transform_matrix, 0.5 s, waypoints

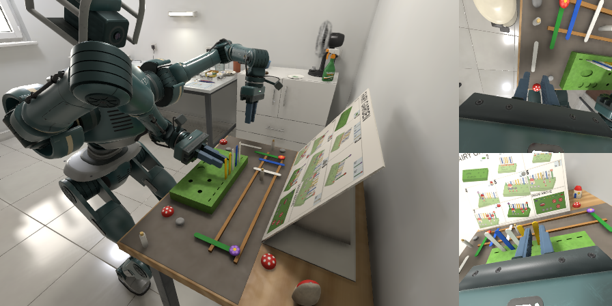R 433 -12 88, 97 1 -26, 1 -100 -1, 16. L 416 256 108, -1 -18 -98, -7 -98 18, 24. Base. Camera 671 -448 432, -37 76 -54, 90 44 0
right matrix: 0.262 0.010 0.965 0.433 -0.004 -1.000 0.012 -0.012 0.965 -0.007 -0.262 0.088; gripper: 0.016
left matrix: 0.997 -0.071 -0.007 0.416 -0.071 -0.981 -0.182 0.256 0.006 0.182 -0.983 0.108; gripper: 0.024
base: 0.000 0.000 0.000

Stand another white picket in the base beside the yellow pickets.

right matrix: 0.476 0.055 0.878 0.424 -0.004 -0.998 0.065 -0.062 0.879 -0.035 -0.475 0.119; gripper: 0.024
left matrix: 0.964 0.036 -0.262 0.457 0.033 -0.999 -0.014 0.243 -0.262 0.005 -0.965 0.048
